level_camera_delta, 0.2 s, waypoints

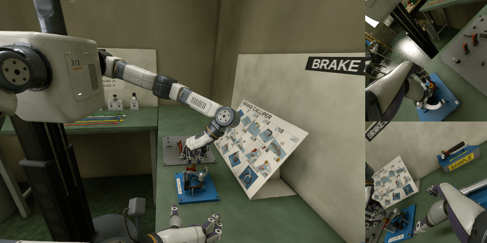R 41 390 308, 25 36 90, 96 0 -27, 96, tips 15 -12 123, 21 106 124, 4 106 125, -13 107 122, -28 104 102. L 56 387 546, -1 100 0, 100 1 -8, 21, tips 16 -29 125, 24 -65 125, 6 -65 125, -10 -41 65, -21 -38 58. Base. Camera 474, 1 37 93, 100 -2 0

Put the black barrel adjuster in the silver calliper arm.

R500500500i500500500r500500500 L499490500500500500501t500500500i500500500m500500500r500500501l500500501 B500500500
